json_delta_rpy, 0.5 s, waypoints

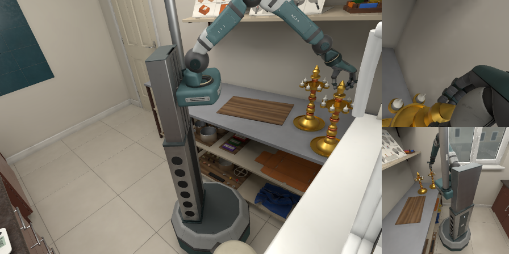R 700 26 358, 0 5 -100, 100 -6 0, 29, tips 16 24 124, 22 69 125, 4 68 126. Base. Camera 244 -1036 865, -21 82 -53, 98 15 -15

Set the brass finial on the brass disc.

{"arm": {"position": {"x": -0.4, "y": -0.8, "z": -4.1}, "rotation": {"roll": -0.1, "pitch": 0.0, "yaw": -0.1}, "grip": 0.38, "thumb": {"thumb_x": 0.6, "thumb_y": -4.5, "thumb_z": 0.3}, "index": {"index_x": -0.2, "index_y": 5.2, "index_z": 0.6}, "middle": {"middle_x": -0.1, "middle_y": 4.4, "middle_z": 0.0}}, "base": {"forward": 0.1, "left": 0.0, "turn_left": 0.0}}
